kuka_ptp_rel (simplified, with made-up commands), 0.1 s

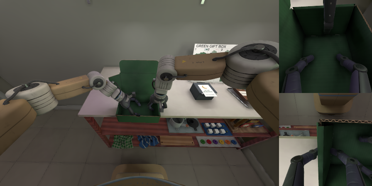R joints 102 4 -112 80 -70 8 80, 439 -101 833, 9 0 -100, 4 100 0, 21, tips 0 -19 144, 0 18 144. L joints 78 17 -88 72 -52 13 142, 449 6 818, -2 -65 -76, -100 4 0, 62, tips 0 38 146, 0 -40 146. Torso joints 442. Base. Head 0 45. Camera 106 0 1313, 70 0 -71, 0 -100 0

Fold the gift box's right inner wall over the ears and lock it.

R: PTP_REL {A1 0.06, A2 0.22, A3 0.07, A4 0.34, A5 -0.05, A6 -0.07, A7 0.10}
R: GRIP(5.6)
R: SET_index({index_x 0.0, index_y -0.9, index_z -0.5})
L: GRIP(71.2)
